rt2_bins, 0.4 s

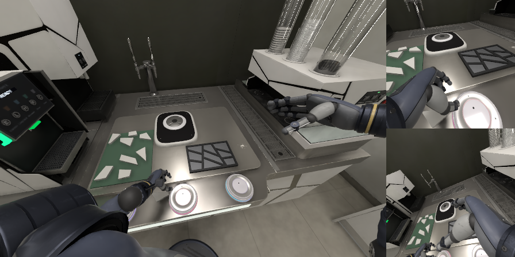R 468 -74 1383, -23 85 -47, 97 25 -2, 96, tips 15 -12 123, 21 106 124, 4 106 125, -13 107 122, -28 104 102. L 331 240 983, 29 -44 -85, -82 -57 1, 28, tips 15 -17 124, 15 -76 125, 6 -43 74, -10 -41 66, -21 -39 60. Camera 126 32 1595, 67 28 -69, 39 -92 0

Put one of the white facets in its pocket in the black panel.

0 128 128 128 128 128 128 0 128 128 128 128 128 128 128 128 128 128 128 128 128 128 128 89 154 105 149 140 137 181 128 128 128 128 128 128 128 128 128 128 128 128 128 128 128
